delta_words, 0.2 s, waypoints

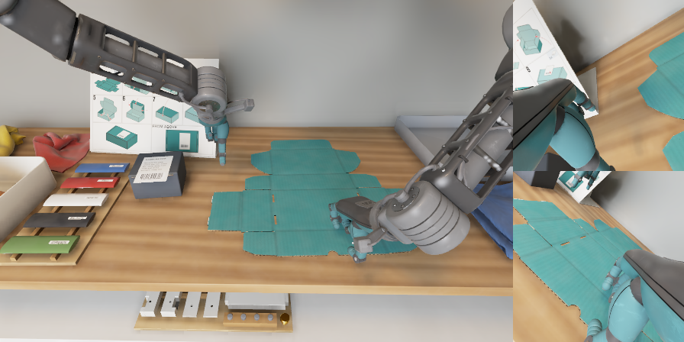R 166 441 407, -4 99 14, -27 -15 95, 29, tips 16 17 107, 16 78 108, 6 44 74, -10 40 66. L -100 385 683, 0 100 0, 15 0 -99, 69, tips 15 10 123, 15 -104 124, 6 -44 75, -10 -40 66. Base. Camera 471, -1 55 83, 100 1 0

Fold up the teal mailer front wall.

R close 1t500500500i500500500m500500500r500500500 L right 5 near 5 tipaway 1 cw 6 tipright 1 close 1t500499500i500502501m500500500r500500500 B500500500
